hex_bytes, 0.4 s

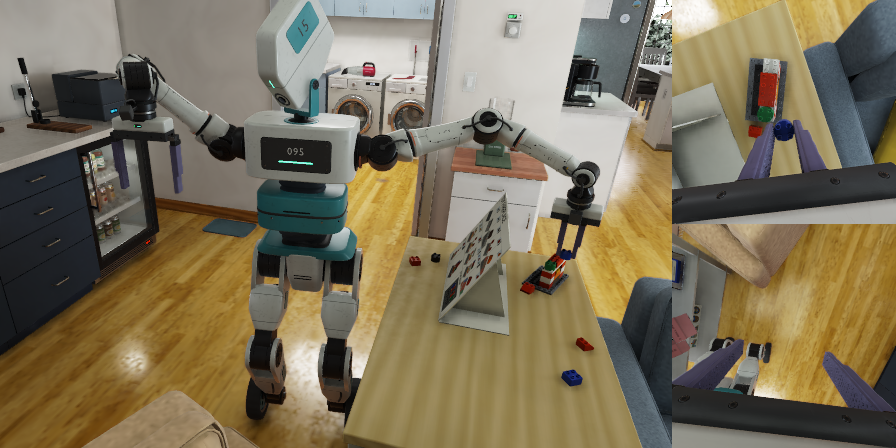R -441 419 1125, 0 100 0, -99 0 15, 128. L 715 662 1300, 7 99 13, 89 -1 -46, 30. Base. Camera 812, 1 41 91, 100 -3 0

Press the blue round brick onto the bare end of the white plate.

800800800800800800000C7E7848EE7B3821A26FFF800800800
